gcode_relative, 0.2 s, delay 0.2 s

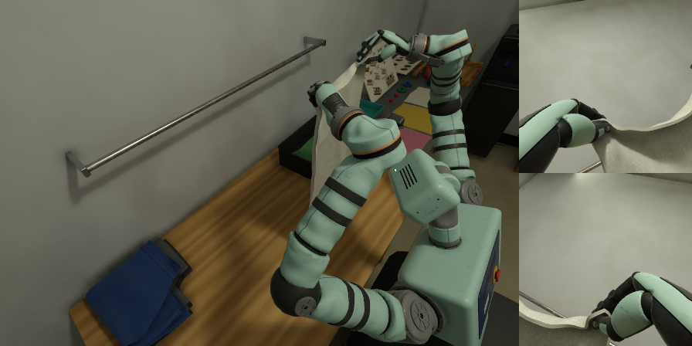R 494 -119 1382, 65 53 -55, 64 0 77, 0, tips 11 30 103, 18 36 103, 4 38 104. L 479 96 1359, 65 -53 -55, -64 0 -77, 0, tips 18 -58 97, 17 -71 108, 3 -39 101. Base. Camera 204 560 1644, 54 -50 -68, -74 -67 -9

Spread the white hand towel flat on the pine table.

T1 G91 G1 X1.8 Y-0.9 Z-0.7
T2 G91 G1 X1.8 Y-0.9 Z-0.6
M100 (base) -5.1 2.1 0.0
